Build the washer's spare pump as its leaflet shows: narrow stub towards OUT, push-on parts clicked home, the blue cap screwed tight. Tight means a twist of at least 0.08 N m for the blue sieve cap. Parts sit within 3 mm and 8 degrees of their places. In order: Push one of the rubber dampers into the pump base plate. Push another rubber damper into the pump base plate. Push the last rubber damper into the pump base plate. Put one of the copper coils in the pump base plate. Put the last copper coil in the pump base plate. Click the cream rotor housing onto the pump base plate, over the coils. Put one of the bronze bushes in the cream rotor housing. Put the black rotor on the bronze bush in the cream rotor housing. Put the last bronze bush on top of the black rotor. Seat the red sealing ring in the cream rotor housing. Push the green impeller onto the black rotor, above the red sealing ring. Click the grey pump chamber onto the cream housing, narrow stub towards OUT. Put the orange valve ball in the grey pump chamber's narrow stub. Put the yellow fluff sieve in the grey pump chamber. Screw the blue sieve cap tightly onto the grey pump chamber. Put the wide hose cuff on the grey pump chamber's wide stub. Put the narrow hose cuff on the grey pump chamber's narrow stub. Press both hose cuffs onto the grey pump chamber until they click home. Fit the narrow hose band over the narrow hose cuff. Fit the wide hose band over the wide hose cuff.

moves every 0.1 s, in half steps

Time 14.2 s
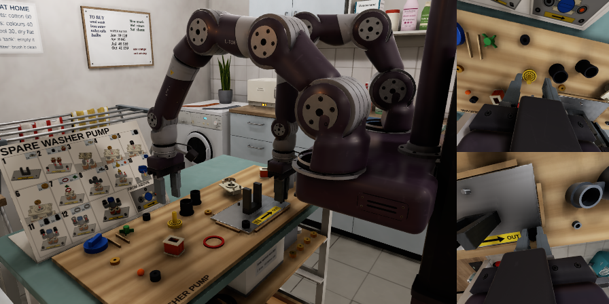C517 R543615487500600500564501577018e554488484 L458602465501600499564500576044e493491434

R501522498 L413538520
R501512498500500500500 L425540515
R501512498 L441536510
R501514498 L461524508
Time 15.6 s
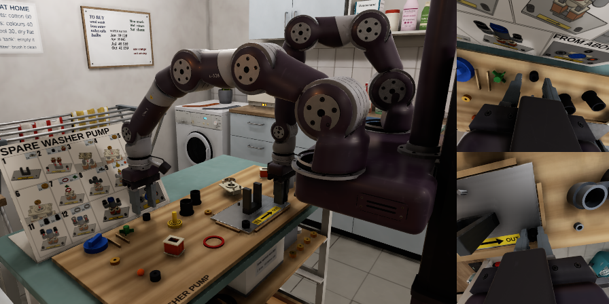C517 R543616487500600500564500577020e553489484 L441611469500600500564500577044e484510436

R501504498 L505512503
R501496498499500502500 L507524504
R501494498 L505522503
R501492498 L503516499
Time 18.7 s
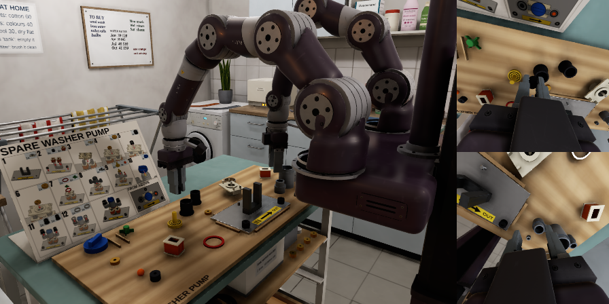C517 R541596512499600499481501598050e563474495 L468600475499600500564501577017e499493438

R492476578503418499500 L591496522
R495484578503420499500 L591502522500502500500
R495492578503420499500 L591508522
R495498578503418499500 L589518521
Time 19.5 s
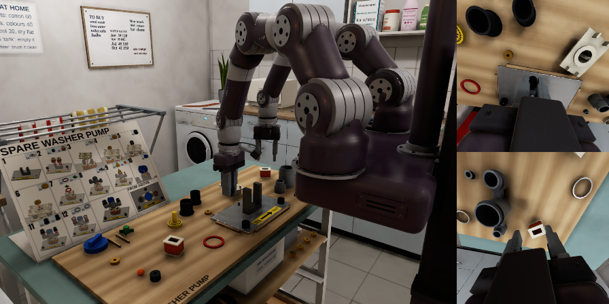C517 R538602545500600498402500518050e565485513 L506607484499600499565501576017e519491448

R498546545502452501500 L555518513
R499526522503474502500 L531510506
hold
hold
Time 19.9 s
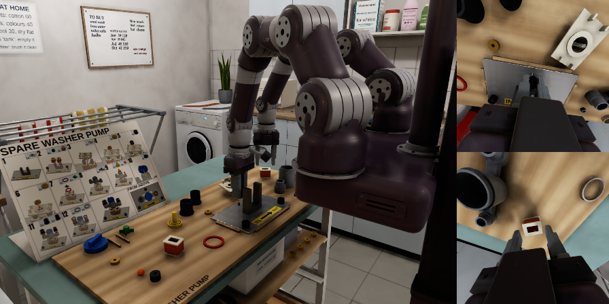C517 R538607550500600499400500501050e564492518 L511609485499600500565501576017e523492450

hold
hold
L501498498
hold
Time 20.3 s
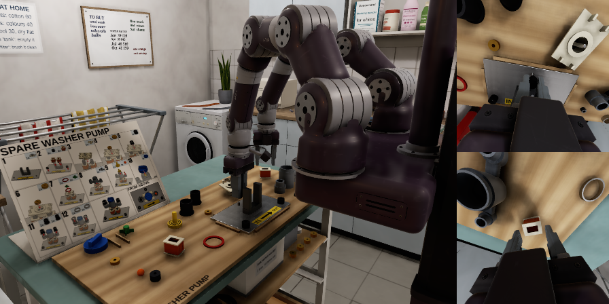C517 R538607550499600500400499501050e564492518 L511609485499600500565501576017e523492450

R500498500 L499498497
hold
R499498497
hold
hold
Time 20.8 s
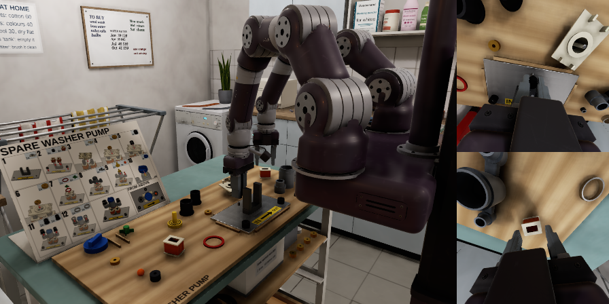C517 R538607550499600500400499501050e564492518 L511609485499600500565501576017e523492450

R502498497500500500512 L499506497
L499514497
L499516497
L501512498
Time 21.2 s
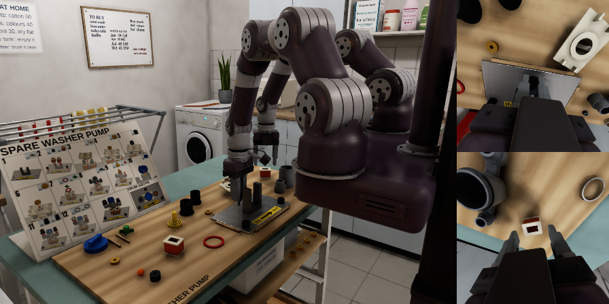C517 R538607550499600499400499501062e564492518 L511612485499600500565501576018e523494451

L502514497
R499500497 L502518497
R501514498 L499516497
R501528498 L499514497
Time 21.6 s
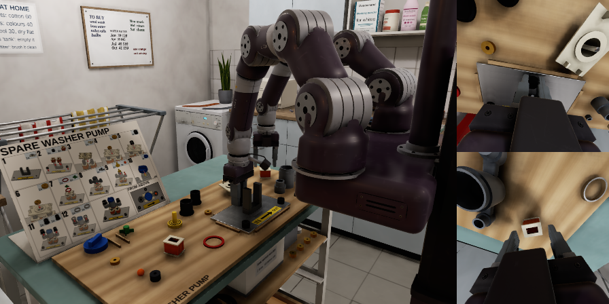C517 R538609550500600499400500501062e564493518 L511616485499600500565501576020e522497452

R502534497 L501510498
R501532498 L501512498
R501526498 L501516498
R500516500 L501516498
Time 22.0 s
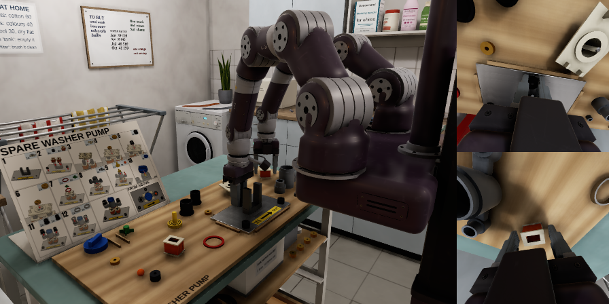C517 R539616550500600499400500501062e562499520 L511616485499600500565501576020e522498452

R498508499
hold
hold
hold
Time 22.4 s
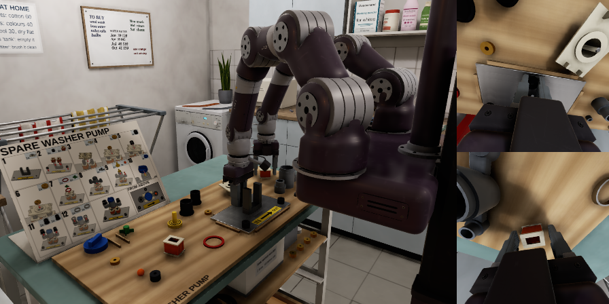C517 R538617550499600500400499501062e562500520 L511616485499600500565501576020e522498452

R500498500500500500472
hold
hold
hold
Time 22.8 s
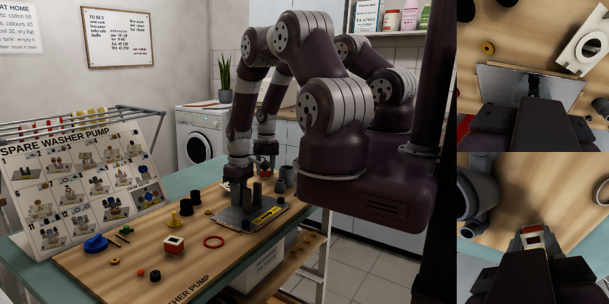C517 R538617550499600500400499501042e562500520 L511616485499600500565501576020e522498452

R500492500 L501510498
R501478498499500497500 L501500498
R497464477499506497490 L501494498
R489454439500516500500 L501492498
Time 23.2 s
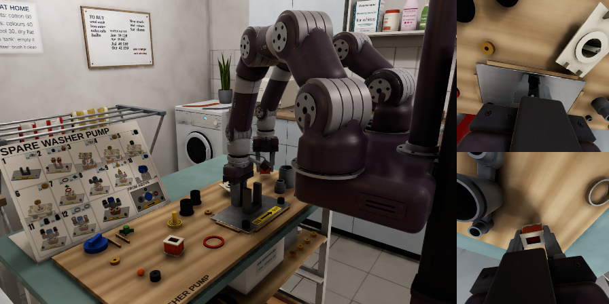C517 R537612547500600499400500505042e562496518 L511616485500600500565501576020e522498452

R483450412500522500500
R483450403498526499500 L501494498
R488462424498520499500
R496482463
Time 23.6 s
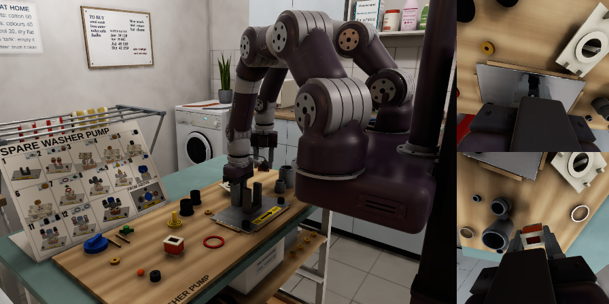C517 R534603530501600500402501520042e560484507 L511616485500600500565500576020e522498452

R500496491497502501500
hold
R501498498
L501494498502500501530
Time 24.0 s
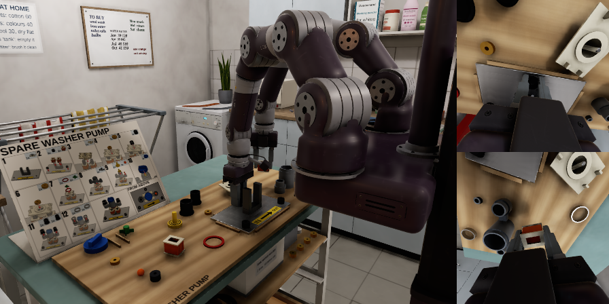C517 R534603530500600499402500521042e560484506 L511616485499600500565501576020e522498452

hold
hold
hold
L501496498
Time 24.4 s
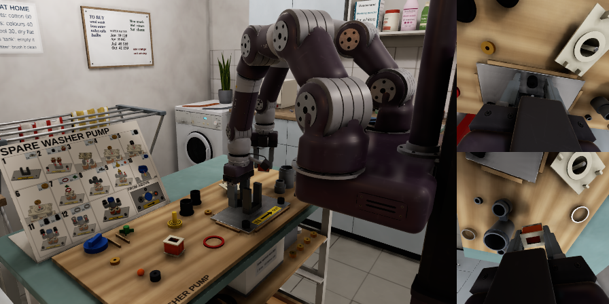C517 R534603530500600499402500521042e560484506 L511615485499600500565500576050e522497452

L501486498498500499500
L488468484498510499500
L463450463500526500500
R496486475500506500500 L444448445500540500500
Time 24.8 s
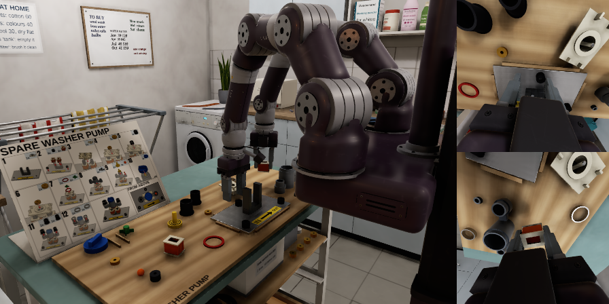C517 R534602529500600499402500521042e560484506 L505607481499600500575500566050e521491448

R488468436500518500500 L430462433500548500500
R482458410501524498500 L423474429500552500500
R482458402500526500500 L422478426499552502500
R482460402500528500500 L422480426497554501500
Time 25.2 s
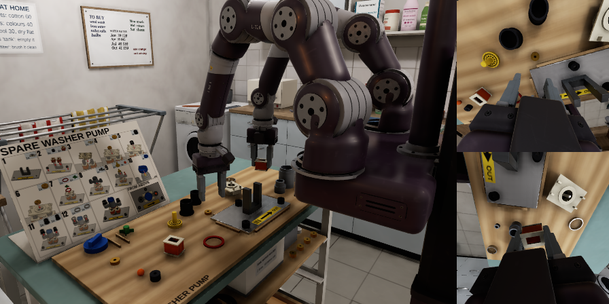C517 R530594511500600500408500539042e559476495 L488602466500600501594500533050e511485438

R482462402498528499500 L421482428497554501500
R483472401497528501500 L421490428499554502500
R481486400497528501500 L421498428499554502500
R482500410497524501500 L421504428499554502500
